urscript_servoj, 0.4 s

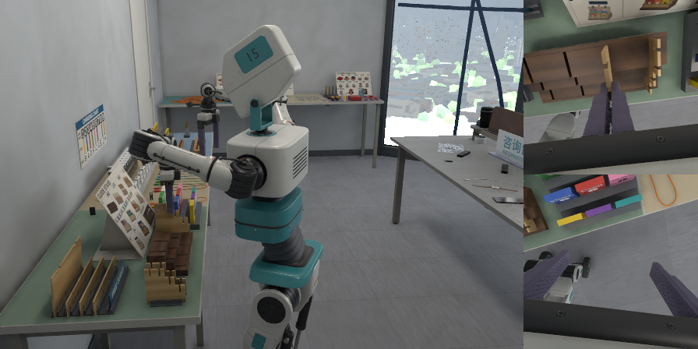R joints 129 60 -113 92 -71 101 -150, 450 -370 323, 0 0 -100, 0 -100 0, 128. L joints 107 9 -109 88 108 -75 99, 445 -6 174, 0 0 -100, 42 -91 0, 4. Torso joints 393. Base. Camera -471 1466 864, 33 -89 -31, -94 -34 0
servoj([2.2517, 1.0510, -1.9687, 1.6104, -1.2378, 1.7617, -2.6168]) # right
rq_move(0) # right
servoj([1.8706, 0.1532, -1.8938, 1.5410, 1.8838, -1.3159, 1.7314]) # left
rq_move(247) # left
set_torso([0.393])
set_base([0.000, 0.000, 0.0000])

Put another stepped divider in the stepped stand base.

servoj([2.2511, 1.0502, -1.9688, 1.6094, -1.2378, 1.7614, -2.6172]) # right
servoj([1.8450, 0.1483, -1.9078, 1.5382, 1.8613, -1.2959, 1.7355]) # left
rq_move(255) # left
set_base([0.000, 0.000, 0.0001])
